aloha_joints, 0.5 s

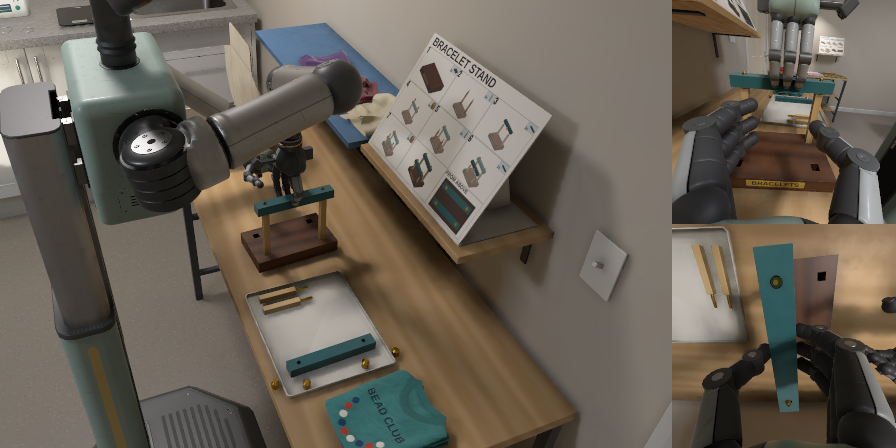R joints 101 -9 -111 94 -68 9 100, 411 107 197, 1 -3 -100, -5 100 -3, 24, tips 0 -22 144, 23 20 147, 0 20 146, -23 20 146. L joints 20 66 -59 84 -29 69 111, 406 243 163, 7 -100 0, -100 -7 0, 59, tips 0 39 145, 23 -38 147, 0 -38 147, -23 -37 147. Torso joints 845. Base. Camera -17 -1105 1113, 33 72 -61, 92 -39 3
[0.353, 1.147, -1.024, 1.467, -0.515, 1.212, 1.932, 0.47, 0.000, 0.039, 0.145, 0.023, -0.038, 0.147, 0.000, -0.038, 0.147, -0.023, -0.037, 0.147, 1.766, -0.159, -1.939, 1.646, -1.186, 0.157, 1.746, 0.19, 0.000, -0.022, 0.144, 0.023, 0.020, 0.147, 0.000, 0.020, 0.146, -0.023, 0.020, 0.146, 0.845, 0.000, 0.000, 0.000]

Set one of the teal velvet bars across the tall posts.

[0.353, 1.146, -1.024, 1.466, -0.515, 1.212, 1.932, 0.47, 0.000, 0.039, 0.145, 0.023, -0.038, 0.147, 0.000, -0.038, 0.147, -0.023, -0.038, 0.147, 1.769, -0.165, -1.952, 1.646, -1.170, 0.160, 1.751, 0.08, 0.000, 0.002, 0.134, 0.023, 0.005, 0.142, 0.000, 0.006, 0.141, -0.023, 0.006, 0.142, 0.845, 0.000, 0.000, 0.000]
